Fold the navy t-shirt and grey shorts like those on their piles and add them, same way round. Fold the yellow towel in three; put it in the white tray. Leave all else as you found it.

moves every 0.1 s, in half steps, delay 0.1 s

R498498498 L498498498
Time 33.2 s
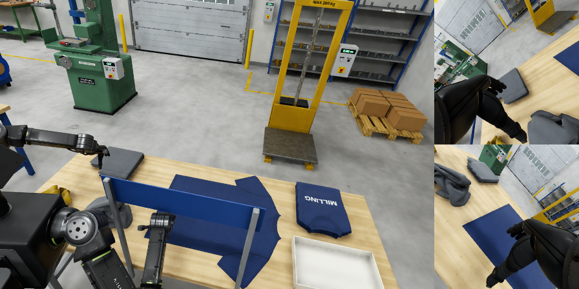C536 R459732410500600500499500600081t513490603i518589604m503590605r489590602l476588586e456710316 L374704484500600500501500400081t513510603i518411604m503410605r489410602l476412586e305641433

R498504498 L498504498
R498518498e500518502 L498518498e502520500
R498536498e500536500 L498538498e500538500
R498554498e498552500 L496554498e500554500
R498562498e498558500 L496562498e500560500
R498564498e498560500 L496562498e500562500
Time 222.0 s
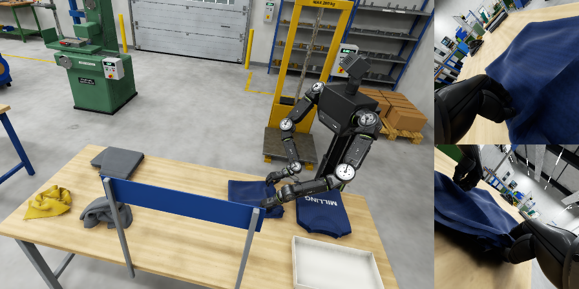C536 R605781533465593494408464484002t515538602i517554606m503553605r489550603l477549592e635710605 L589782483501600500600499491012t513473604i517448605m503449605r489448602l477446592e677703483

L502502502
L502502502
L502502502m500499500
L504502502t500503500i500497500m500497500r500497500l500498500
L506502503t500501500i500499500m500499500r500499500l500500499
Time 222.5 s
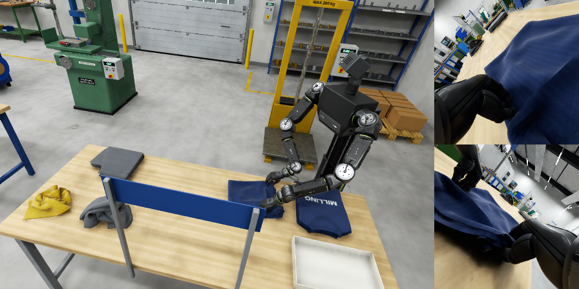C536 R605781533465593494408464484002t515538602i517554606m503553605r489550603l477549592e635710605 L589783482501600500600499491013t513474604i518448605m503448605r489447602l477446592e677703483

L508502503t500505500i500495500m500495500r500495500l500495500
L510502503t500502500i500498500m500498500r500499500l500498500
L512502503t500506500i500495500m500495500r500495500l500494500
L512502503t500502500i500498500m500498500r500498500l500499500
L512502501t500505500i500495500m500495500r500495500l500495500
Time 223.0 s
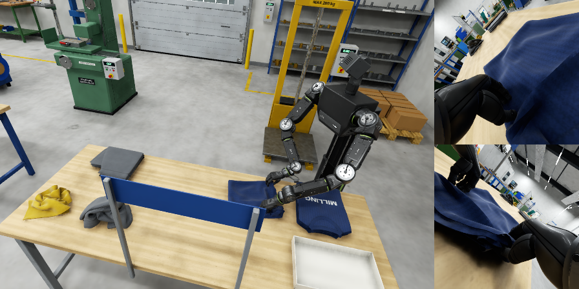C536 R605781533465593494408464484002t515538602i517554606m503553605r489550603l477549592e635710605 L590784482501600500600499492023t513478604i518442605m503442605r489442602l477440592e678703483

L510502501t500503500m500498500r500498500l500498500
L510500503t500507500i500494500m500495500r500495500l500495500
L510500503i500495500r500498500l500498500
L512500503t500509500i500493500m500494500r500495500l500495500
L512500501m500495500r500497500l500497500
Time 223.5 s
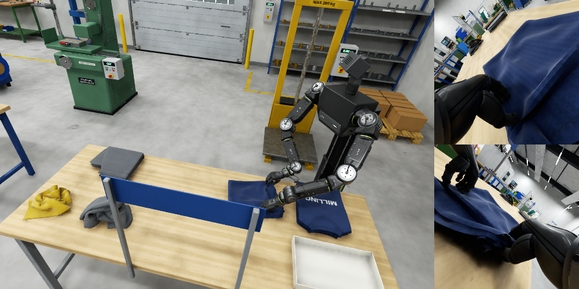C536 R605781533465593494408464484002t515538602i517554606m503553605r489550603l477549592e635710605 L592784482501600500600499491036t512485604i518435605m503436605r489437603l477435592e680704482

L512500501t500510500i500492500m500492500r500495500l500495500
L510500501t501507500r500497500
L510500503t501510499i500491499m501491499r500494500l500494500
L510500503t501508500i500495500m501494500r500498500l500495500
L512500503t500513499i500491499m500490500r500493500l500494499
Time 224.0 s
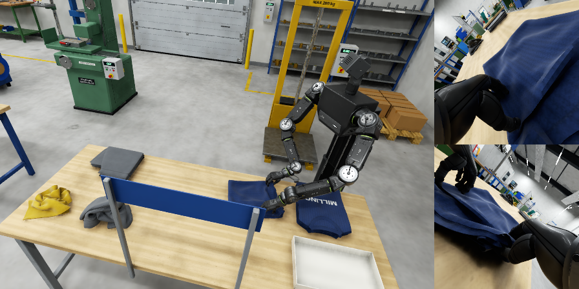C536 R605781533465593494408464484002t515538602i517554606m503553605r489550603l477549592e635710605 L594784482501600500600499491055t513494604i518426605m504426605r489430603l477427592e681704481

L512500503t500510499m500493500l500498500
L512500503t500514498i500490498m500490499r500490499l500495498
L512500501t500510499i500494500m500494500r500496499l500497499
L510500501t499511498i500493499m500491499r500494500l500495498
L510500501t499505499i500497500m499495500r500498500
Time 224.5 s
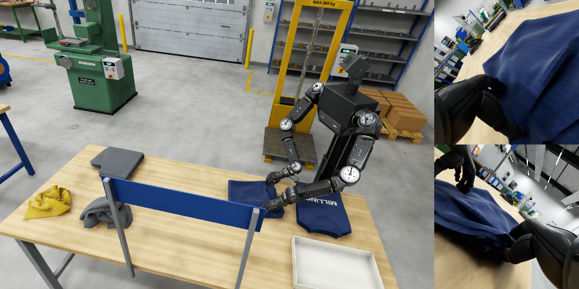C536 R605781533465593494408464484002t515538602i517554606m503553605r489550603l477549592e635710605 L596784482501600500600499492081t513509603i518414604m504415604r489420602l477421590e683704480

L510500503t499506499i500496500m499493500r500495500l500495498
L510500503t499502500i500499500m499497500r500498500l500498499
L510500503t500502499i500497499m500494500r500495500l500496498
L510500501t500498500i500499500m500497500r500497500l500497499
L510500501t500501499i500497499m500494500r500495500l500495497
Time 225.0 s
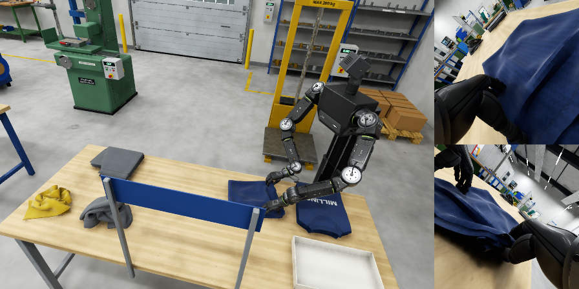C536 R605781533465593494408464484002t515538602i517554606m503553605r489550603l477549592e635710605 L597785482500600500600500491081t513513602i518408603m503409605r489414602l477415588e685704479

L510500501t501500500i500501500m500496500r500496500
L510500503t501499501
Lt501497501i500501500m500499500
Lt500496501m500501500
Lt500496501m499502500
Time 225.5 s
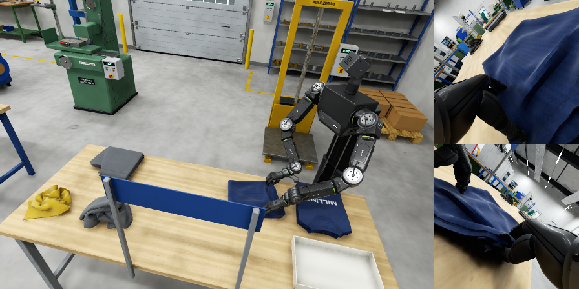C536 R605781533465593494408464484002t515538602i517554606m503553605r489550603l477549592e635710605 L598785482500600500600500491081t513509603i517413605m503406604r489410602l477412585e686704478

Lt500497501i501497499m499503500
Lt500497501m500504501
Lt500497501m500504501
Li500498499m500504501
R502502502501502492500 Lm500504501
R502508502501502484500 Lt500498500m500504501
R502512500502504478500 Lm500505501
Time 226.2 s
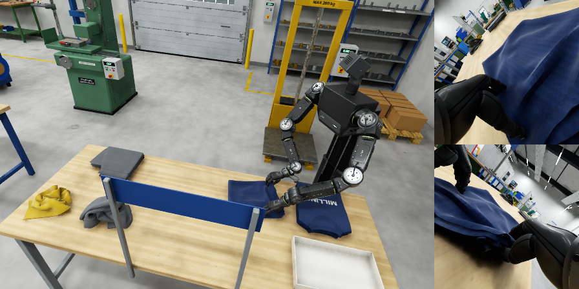C536 R605781533466594494407466484002t515538602i517554606m503553605r489550603l477549592e634710605 L598785482500600500600500492081t513507604i518412605m503408605r489410602l477412585e686704478

R502514500502504474500
R502510500504504478500 Lt500500499i501496499
R502506500 Lm500504501
hold
Lt500499501
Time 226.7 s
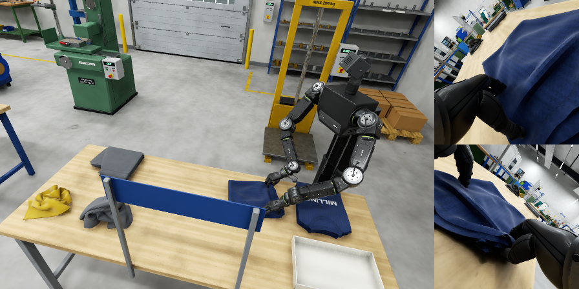C536 R606783533479598497403479486003t514538602i517554605m503553605r489550603l477549592e634710605 L598785482500600500600500491081t513506603i518409604m503410605r489410602l477412585e686704478

Lt500499501m500504501
Li499500500
Li499502501m500505501
Rt501512494 Lt500500499m500505500
Rt500503498i500493497m500499499r500502500l499504500
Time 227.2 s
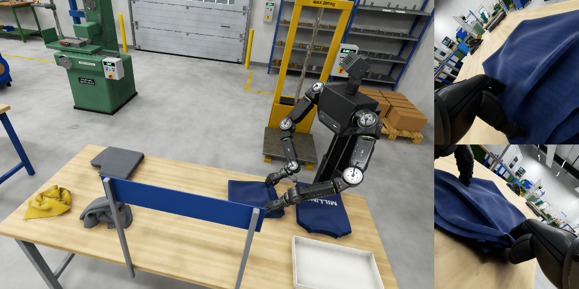C536 R606783533480598497403480486003t514538602i517554605m503553605r489550603l477549592e634710605 L598785482500600500600500491081t513506604i518410604m503411605r489410602l477412585e686704478

Rt499489502i501501499m500504500r500507500l500507500
Rt498482503i501506500m500507501r500510499l499510500 Li500501500
Rt498482502i501507501l500508500 Lm500502501
Rt499489501i500505501l500506500
Rt500497500m500501500
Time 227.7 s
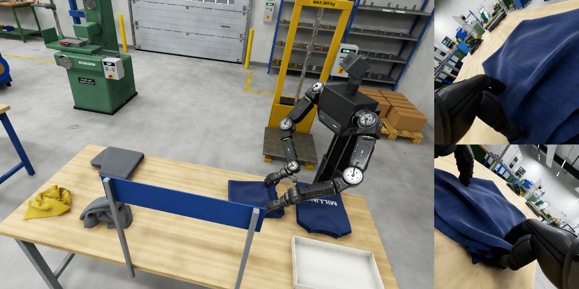C536 R606784533480598497403479486028t512519604i518559606m503560605r489560602l476561592e634710605 L598785482500600500600500491081t513506603i518411604m503411605r489410602l477412585e686704478

hold
Lt501500500
Lm500502500
Lm500501500
Li500501500
hold
Li500502500
Li500503501
Li500504502
Li500506502m500501501
hold
Lt500500501i500505501m500500501
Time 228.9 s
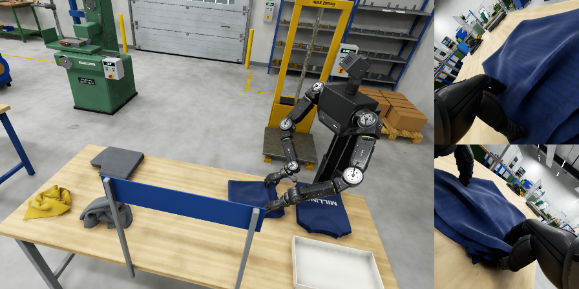C536 R606783533480598497403479486028t512519604i518560606m503560605r489560602l476562592e634710605 L598785482500600500600500491081t514506603i517415605m503411605r489410602l477412585e686704478

hold
Li500503501
Li500504501
hold
Lt499500499m501500499
hold
Lm500499499
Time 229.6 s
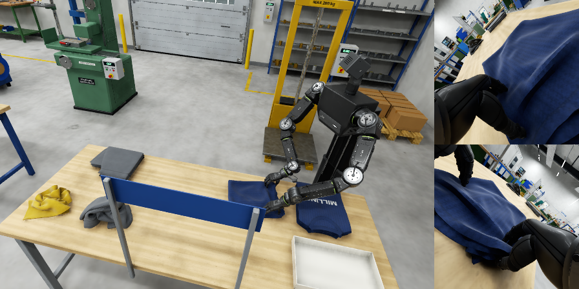C536 R606783533480598497403479486028t512519604i518560606m503560605r489560602l476562592e634710605 L598785482500600500600500492079t513506603i517418606m504411605r489410602l477412585e686704478

Lt500499501
Lt500499501
Li500502500
hold
Lt500500499
Lm500499501
Lt501500500i500503501
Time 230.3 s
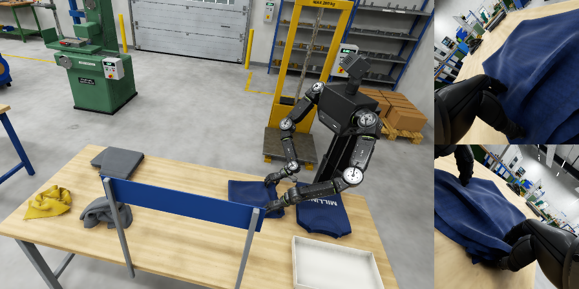C536 R606783533480598497403479486028t512519604i518560606m503560605r489560602l476562592e634710605 L598785482500600500600500492079t513506603i518418606m504411605r489410602l477412585e686704478

Li500504501
hold
hold
R510498503500500498500
R520498504500498498500
R532498503500496496500 Lm500499499
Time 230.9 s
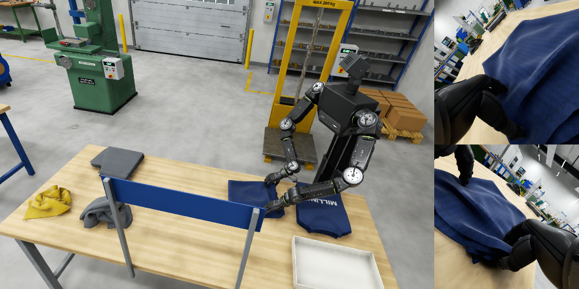C536 R607783533480598497403480486028t512519604i518560606m503560605r489560602l476562592e634710605 L598785482500600500600500492079t514506603i517419606m504410606r489410602l477412585e686704478

R542498504501494494500
R548496504501492492500
R552492505501490490500t500498500i500502500m500502500r500502500l500502500e495500512
R552486505501484488500t500492500i500508500m500508500r500508500l501507500e486494517
R550478506503478486500t500498500i500502500m500502500r500502500l500502500
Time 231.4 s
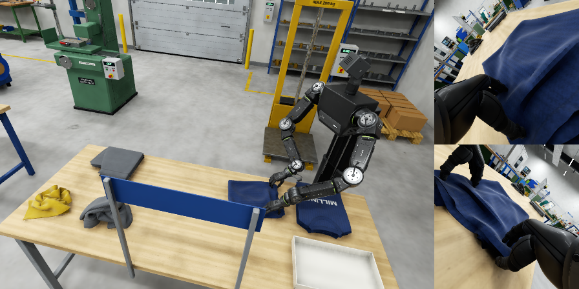C536 R616782533485599496403485480034t512517604i518563606m503563605r489563602l477565592e634711608 L598785482500600500600500492079t514506603i518419606m504410605r489410602l477412585e686704478

R541468510503476486500t500495500i500505500m500505500r501505500l500505500 Lt499500500
R531458511503476486500t500491500i500508500m500508500r501508500l500509500
R515454511503482488500t500485500i500514500m500514500r500514500l501511499
R503452508503488490500t500483500i500516500m500516500r500516500l501511497 Lm499499501
R493452507503494492500t500483499i500515499m500517500r500514500l500512494
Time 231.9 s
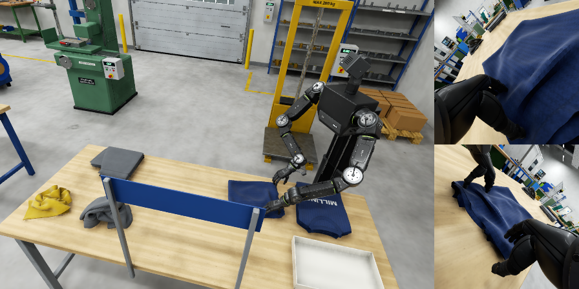C536 R622775534494600497406493466066t512500605i518579606m503578606r489579602l477578591e628707613 L598785482500600500600500492079t513506603i517419606m503410605r489410602l477412585e686704478

R485452509503498494500i500510498r500509500
R477450508503500494500r500506500e469472511
R469450507503500494500l499504498 Lt501500500
R459450506503500494500r500502500 Li500502500m500500499
R455454504
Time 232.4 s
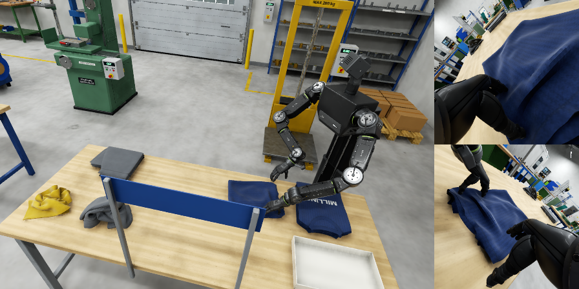C536 R617766536498600499406498465081t512490603i518588605m503590606r489590602l477587586e623702616 L598785482500600500600500492079t513506603i517420606m503410606r489410602l477412585e686704478

R457462504502500496500
R464470503 Li499503501m500499500
R476480504500500498500
hold
Li500502500
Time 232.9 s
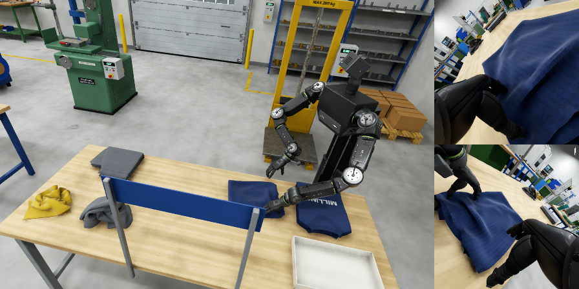C536 R611760536500600500406500465081t512490603i518588605m503590606r489590602l476588586e619699618 L598785482500600500600500491079t513506603i517420606m503410605r489410602l477412585e686704478

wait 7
Li500503501
hold
hold
hold
Li501502500
Li501501500
Lm501500501
Li500501500
Lt500500499
Lt499498501i500502501m500504500r500502500l500503502
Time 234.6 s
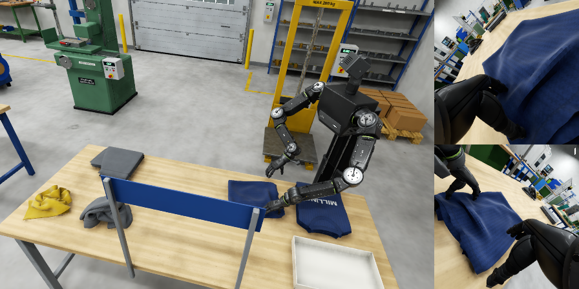C536 R610760536500600499406500465081t512490603i518588605m503590606r489590602l476588586e619699618 L598785482500600500600500492079t514506603i518419606m504410606r489410602l477412585e686704478

R498498500500504500500 L502492502t499495502i500506502m500507500r500505500
R494498497500508500500 L504480500m500508499r500505500l500504502
R489498493500514500500 L506462499t499495502i500504501m500507500
R485498489500518500500e504496472 L508442497t500499501i500501500m500505500
R489498483500522500500e496478457 L513430493500496502500t500502500i500495499m500499500
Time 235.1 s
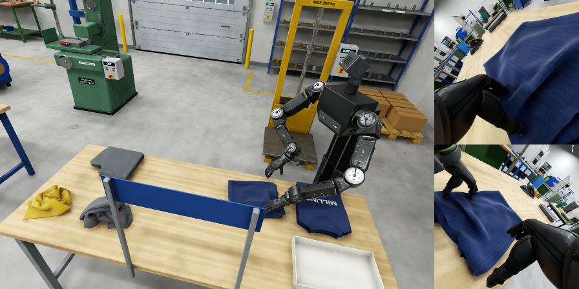C536 R609760535500600500404500471081t512490603i518588605m503590606r489590602l476588586e620699616 L599780481501600500600499492067t512502606i518424608m504419605r489415602l477416588e688703476

R491498483500524500500e483454444 L517426489500492504500t500503499i500492498
R495500484502524500500e481444438 L525428488500488504500
R495500484502524500500e485446438 L531430485499484506500i500495498
R497500484500524500500e495456441 L540434483499482506500i500497498m500499500
R497500484500524500500e501464444 L546436482499480506500
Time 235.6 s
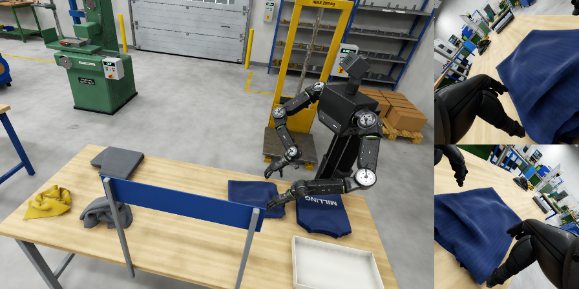C536 R607761531501600500401501486081t512490603i518588605m503590606r489590602l476588586e617691605 L603767478498600499600502500074t512505605i517420607m504417605r489415602l477416588e698698469

R500500482500524500500e507470446 L554438481499480506500
R500500482500522500500e511474447 L560440479499480506500
R500502482500522500500e515480449 L568444478499480508500
R502504482500522500500e518484451 L577446475497480508500
R502504482500524500500e522490454 L583450473497480508500
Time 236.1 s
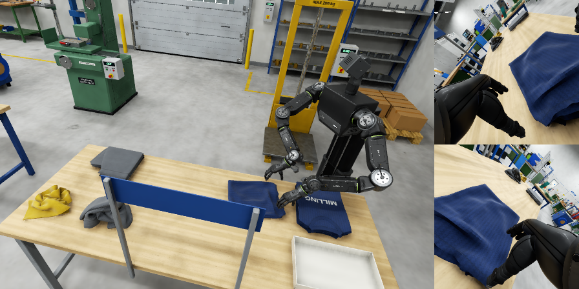C536 R607762527501600500400501502081t512490603i518588605m503590606r489590602l476588586e619686596 L615756473493600498599507513074t512505605i517420607m504417605r489415602l477416588e712692463

R502506482500524500500e524490454 L591452472499480506500
R502506482500522500500e526494456 L597458470499480506500
R502506482500522500500e528496456 L605462467499480506500
R500506482498522500500e530500458 L611466466499482506500
R499508484498524500500e534502459 L618470464499482506500
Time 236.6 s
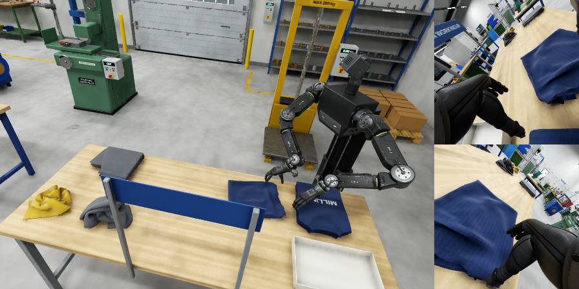C536 R607763523501600500402501517081t512490603i518588605m503590606r489590602l476588586e624684587 L633747466488599495596512527074t512505605i517420607m504417605r489415602l477416588e728677457

R501508484498522500500 L620476464499482506500
R501508486500520500500 L617484468499484506500
R503508488500518500500 L605488473500486504500
R501506492500514500500 L588494480500490502500
R503504494500510500500 L564496483500492502500
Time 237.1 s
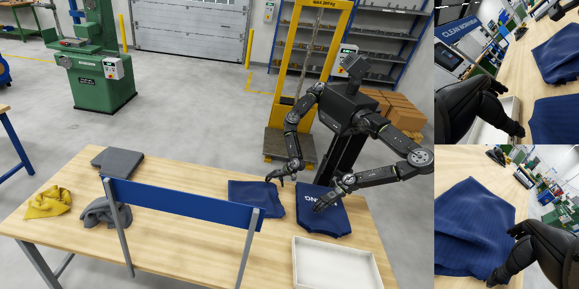C536 R607765520502600500405502531081t512490603i518588605m503590606r489590602l476588586e630686581 L654744460485599493591517537074t512505605i517420607m504416605r489415602l477416588e732651454

hold
hold
L508498501
hold
R500498504
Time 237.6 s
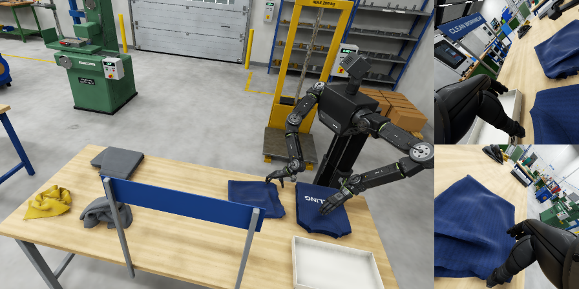C536 R607765519502600500406502533081t512490603i518588605m503590606r489590602l476588586e632686580 L659744458484598493591517539074t512505605i517420607m504417605r489415602l477416588e731646455

hold
hold
hold
R500498504 L502500500
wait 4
B501499501
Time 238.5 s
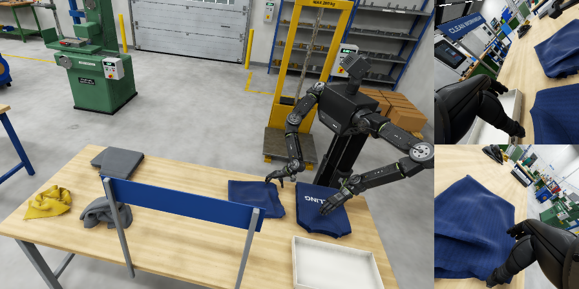C536 R607765519502600500406502533081t512490603i518588605m503590606r489590602l476588586e631686580 L659744458484599493591517539074t512505605i517420607m504417605r489415602l477416588e731646455

B506493507
B514484516
B523475527
B531466537
B538459544
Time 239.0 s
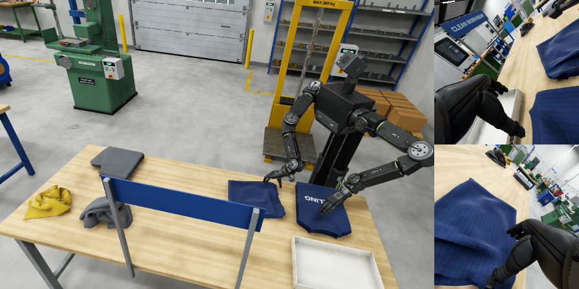C536 R601765518501600500403501526081t512490603i518588605m503590606r489590602l476588586e620686581 L657744460485598492588517545074t512505605i517420607m504417605r489415602l477416588e729647462

B543454549
B546452552
B546452554
L502500500 B544454552
B540457547
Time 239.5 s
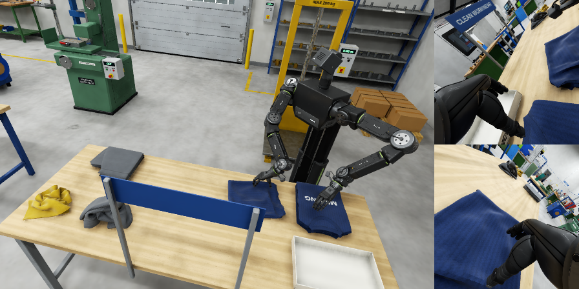C536 R584765513502600500400502508081t512490603i518588605m503590606r489590602l476588586e594686578 L650744467487599489578517560074t512505605i517420607m504417605r489415602l477416588e722647482

R504496502 L504498502500500500500 B535463540
B527470532
B519479522
B509489511
hold
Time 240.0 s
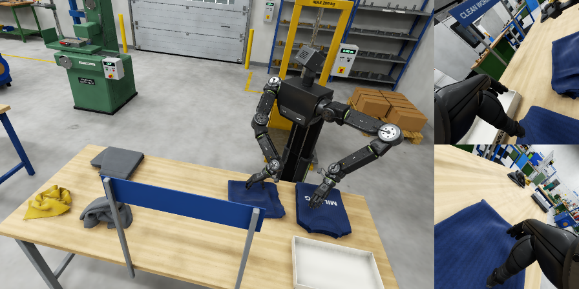C536 R576765509502600500400502498081t512490603i518588605m503590606r489590602l476588586e578686574 L646744470488599488572517568074t512505605i517420607m504417605r489415602l477416588e716646492

hold
hold
hold
hold
hold
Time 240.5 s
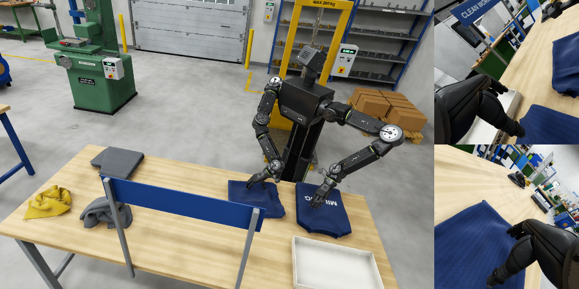C536 R577765509502600500400502498081t512490603i518588605m503590606r489590602l476588586e578686575 L647744469488599488572517568074t512505605i517420607m504417605r489415602l477416588e716647492

hold
hold
hold
hold
hold
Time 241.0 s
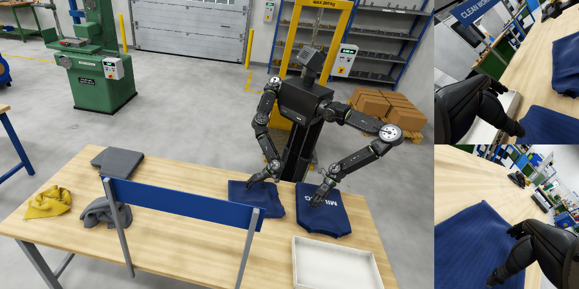C536 R577765509502600500400502498081t512490603i518588605m503590606r489590602l476588586e578686575 L647744469488599488572517568074t512505605i517420607m504417605r489415602l477416588e716646492

hold
hold
hold
hold
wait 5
R500498504
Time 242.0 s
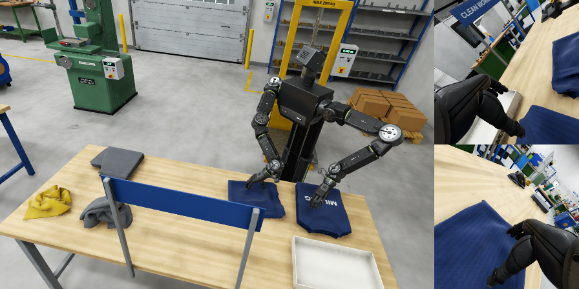C536 R576765509502600500400502498081t512490603i518588605m503590606r489590602l476588586e578686575 L647744470488599488572517568074t512505605i517420607m504417605r489415602l477416588e716646492

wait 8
R500500502 L500500504
R500512502e504514498 L500512504e500516500
R500528504e504532498 L500528504e500532500
R500548504e506548499 L500548502e500552500
R500558504e508558499 L500558502e502562500
R500558502e508560499 L502558502e502562500
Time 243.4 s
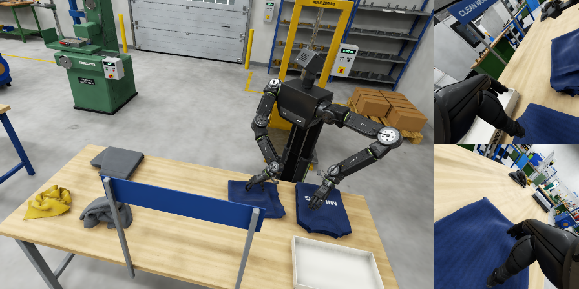C536 R576771509502600500400502498081t512490603i518588605m503590606r489590602l476588586e579692575 L646750470488599488572517568074t512505605i517420607m504417605r489415602l477416588e716653492

R502548502e500552498 L502548504e500550500
Re498536498
hold
R500502504
hold
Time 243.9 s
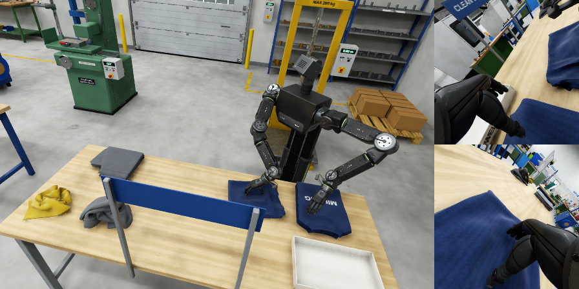C536 R576777509502600500400502498081t512490603i518588605m503590606r489590602l476588586e578699575 L646756470488599488572517568074t512505605i517420607m504417605r489415602l477416588e716659492

hold
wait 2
R500506504
R502514504
R504520504
R504522504e522524506
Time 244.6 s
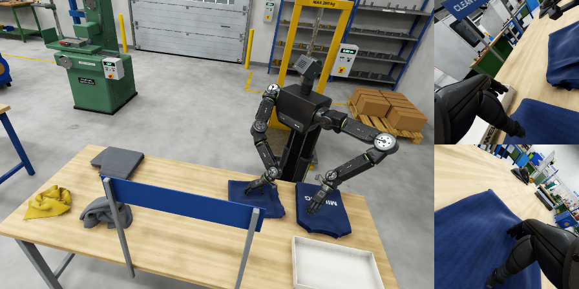C536 R576779509502600500400502498081t512490603i518588605m503590606r489590602l476588586e579700575 L646757470488599488572517568074t512505605i517420607m504417605r489415602l477416588e716659492

R504516504
hold
hold
hold
hold
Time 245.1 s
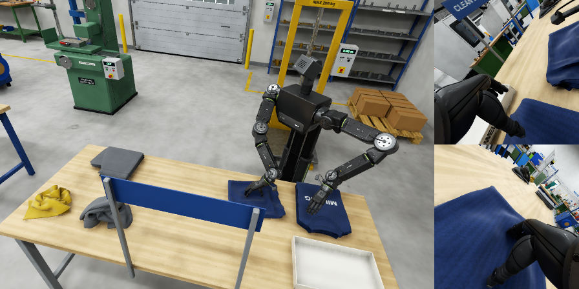C536 R577782509502600500400502498081t512490603i518588605m503590606r489590602l476588586e581702575 L646757470488599488572517568074t512505605i517420607m504417605r489415602l477416588e716659492

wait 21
R500494502498494500500
R500490502498488500500
R500488504498478500500e471504515
R500488504500472500500e468510523
R500494504500466500500e469518527
R500500504500466500500
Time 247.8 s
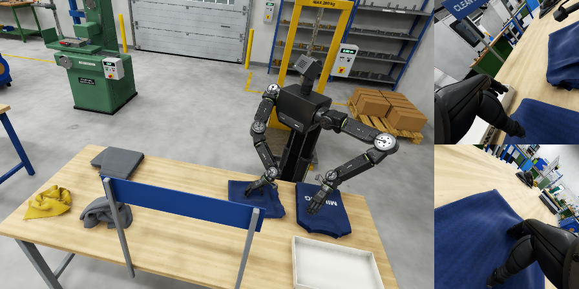C536 R577780509502600500401502487081t512490603i518588605m503590606r489590602l476588586e576703578 L646757470488599488572517568074t512505605i517420607m504417605r489415602l477416588e716659492

R500506504498470500500e480520524
R502510502498476500500
R500508502498484500500
R500504502
hold
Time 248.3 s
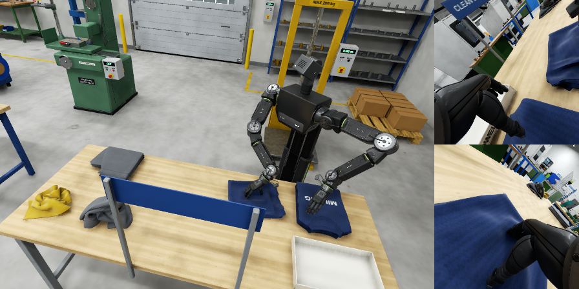C536 R577781509502600500405502469081t512490603i518588605m503590606r489590602l476588586e573706582 L646757470488599488572517568074t512505605i517420607m504417605r489415602l477416588e716659492

hold
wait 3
R500502504
R500504502
R502506502
R502508502
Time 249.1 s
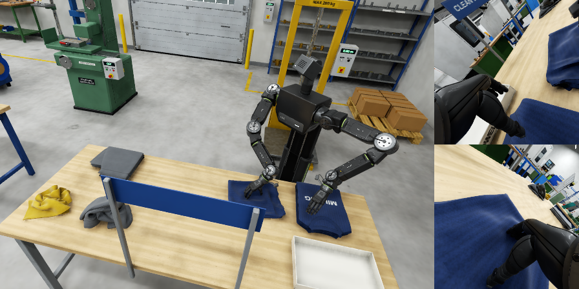C536 R577782509502600500405502469081t512490603i518588605m503590606r489590602l476588586e573706582 L646757470488599488572517568074t512505605i517420607m504417605r489415602l477416588e716659492

R502508504
R500508504
R500508504
R500508502
R502508504500496500500
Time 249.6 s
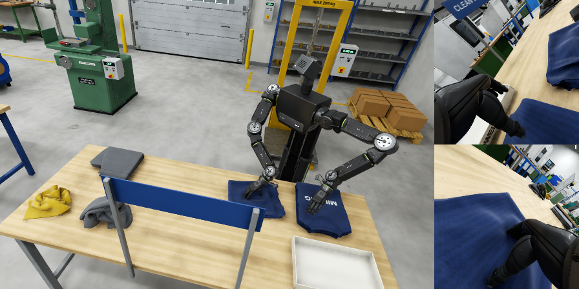C536 R577784509502600500405502469081t512490603i518588605m503590606r489590602l476588586e574707582 L646757470488599488572517568074t512505605i517420607m504417605r489415602l477416588e716659492

R501508506500492500500m500499499
R501508508500486500500
R501506510500482500500m501499500
R501502510500478500500
R503502512500474498500
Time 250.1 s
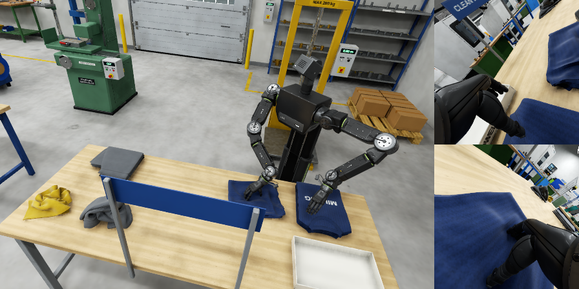C536 R577785510501600500407501462081t513489603i518589604m503591604r489590602l476588586e572707583 L647757470488599488572517568074t512505605i517420607m504417605r489415602l477416588e716659492

R503504514502472498500m501498501
R505506514502470498500i500501500
R505504516502470498500
R505504516500470498500m502497501
R504504518500470498500
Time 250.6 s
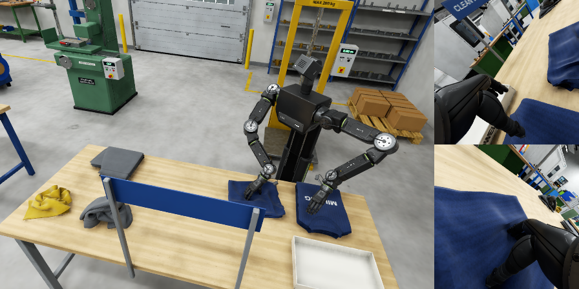C536 R577785512501600501416501446081t514490603i518591604m503591605r489590602l476588586e567707587 L646757470488599488572517568074t512505605i517420607m504417605r489415602l477416588e716659492

R504504518500470498500i500498501m502496502
R504506520502470498500
R506506521502470498500m501495502 L500498502
R504506520502470498500t497500499i500498501
R506506521502470498500m501494501
